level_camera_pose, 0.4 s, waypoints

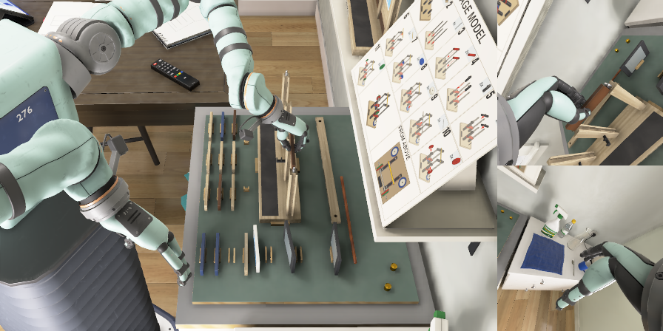R -130 653 389, 0 100 0, 85 0 -53, 81, tips 13 -10 103, 18 89 104, 3 90 105. L 103 895 828, 6 99 11, -100 5 8, 3, tips 13 -31 104, 17 -47 105, 4 -46 106. Base. Camera 1106, 0 76 65, 100 0 0
R467663347500600500585500447081t500500500i500500500m500500500 L526724457506599511400505508003t500500500i500500500m500500500 B500500500

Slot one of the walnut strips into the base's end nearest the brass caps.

L526728457505600505400505508000t500487495i500508497m500505498
